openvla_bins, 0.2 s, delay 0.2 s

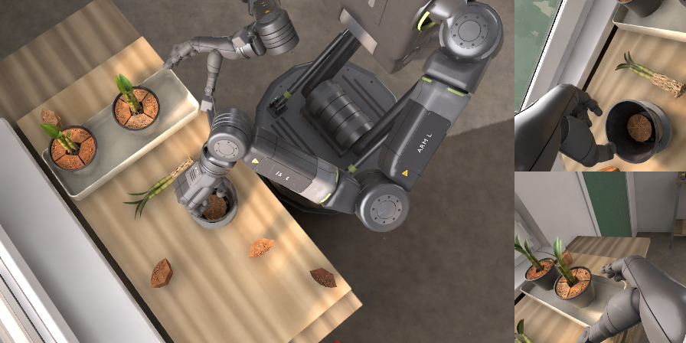R -146 -194 1197, -52 74 43, -75 -64 19, 96, tips 15 -12 123, 21 106 124, 4 106 125, -13 107 122, -28 104 102. L -104 55 1129, 22 45 86, 92 -39 -3, 30, tips 15 -16 124, 15 -77 125, 6 -44 74, -10 -40 66, -21 -39 59. Base. Camera 1239, 0 -29 -96

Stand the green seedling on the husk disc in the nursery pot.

128 128 128 128 128 128 255 128 128 128 128 128 128 128 128 128 128 128 128 128 128 128 120 139 128 113 139 151 87 128 128 128 128 128 128 128 128 128 128 128 128 128 128 128 128 128 128
